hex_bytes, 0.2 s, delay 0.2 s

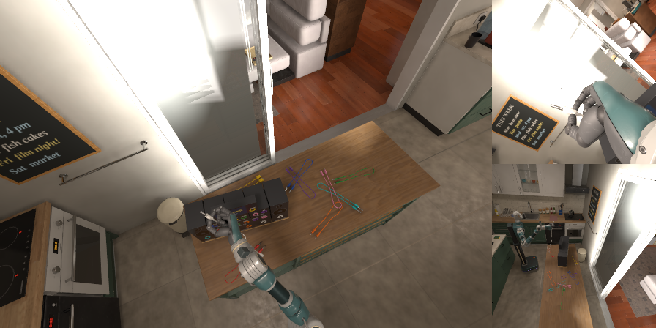R -240 744 255, -95 -4 31, 31 1 95, 3, tips 18 33 107, 18 57 108, 6 46 62, -10 43 56, -22 42 51. Base. Camera 2213, -12 84 53, 99 14 0

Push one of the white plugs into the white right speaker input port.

7FE8109207C07FF80DFFF800800800800800800800800800800800800800800800800800800
